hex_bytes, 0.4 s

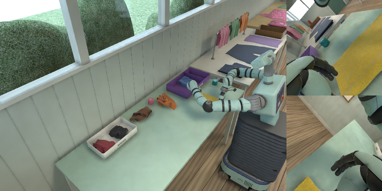R 627 1200 1456, -1 100 -1, -64 -1 -76, 48, tips 13 9 104, 18 70 105, 3 69 105. L 457 1201 1600, 6 100 7, -65 9 -76, 46, tips 12 -10 105, 18 -69 106, 3 -69 106. Base. Camera 1267, -3 59 80, 100 5 0

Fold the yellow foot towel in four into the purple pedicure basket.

7D36FF7817C682C91D6178008008008008008007FF8107FF81C8517758088166E15FE7FE8118008007F38007FF7E8800800800800
